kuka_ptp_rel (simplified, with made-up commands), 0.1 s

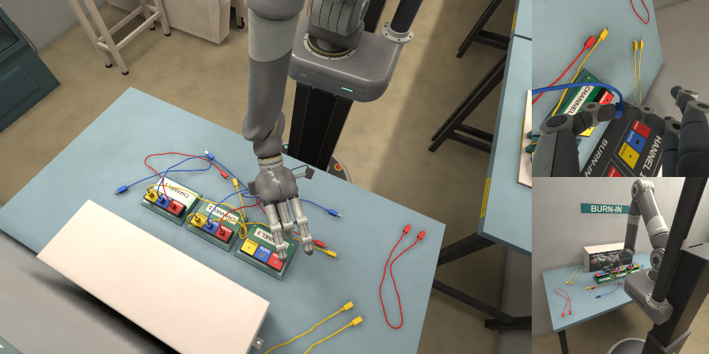R joints 5 39 -3 137 -39 -52 21, 546 90 133, 54 48 -69, 53 44 72, 7, tips 0 -18 157, 30 92 177, 0 12 160, -30 92 177. Torso joints 901. Base. Camera 778 136 839, -44 -20 -87, -43 90 1

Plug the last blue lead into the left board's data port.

GRIP(0.0)
SET_index({index_x 0.0, index_y 1.2, index_z -0.5})
